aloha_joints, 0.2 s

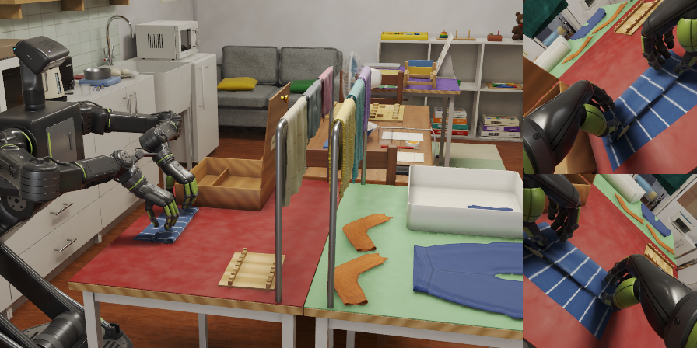R joints 90 44 -98 124 -131 68 -101, 454 -89 820, 2 8 -100, 98 22 3, 22, tips 15 28 124, 21 65 126, 4 65 126, -13 62 122, -28 64 109. L joints 77 38 -83 123 45 -79 75, 455 61 823, 3 -8 -100, -98 21 -4, 21, tips 15 -27 124, 21 -62 125, 4 -65 125, -13 -62 122, -28 -65 109. Torso joints 288. Base. Camera 1137 -1747 1527, -22 93 -30, 97 22 -1
[1.352, 0.670, -1.446, 2.140, 0.780, -1.375, 1.305, 0.22, 0.015, -0.027, 0.124, 0.021, -0.062, 0.125, 0.004, -0.065, 0.125, -0.013, -0.062, 0.122, -0.028, -0.065, 0.109, 1.578, 0.769, -1.710, 2.168, -2.293, 1.179, -1.763, 0.22, 0.015, 0.028, 0.124, 0.021, 0.065, 0.126, 0.004, 0.065, 0.126, -0.013, 0.062, 0.122, -0.028, 0.064, 0.109, 0.288, 0.000, 0.000, 0.000]

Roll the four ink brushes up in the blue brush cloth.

[1.354, 0.669, -1.444, 2.132, 0.805, -1.363, 1.280, 0.17, 0.015, -0.029, 0.124, 0.021, -0.061, 0.125, 0.004, -0.061, 0.125, -0.013, -0.061, 0.122, -0.027, -0.063, 0.109, 1.581, 0.773, -1.709, 2.155, -2.262, 1.157, -1.798, 0.15, 0.015, 0.032, 0.124, 0.021, 0.061, 0.125, 0.004, 0.062, 0.126, -0.013, 0.061, 0.122, -0.028, 0.063, 0.109, 0.288, 0.000, 0.000, 0.000]
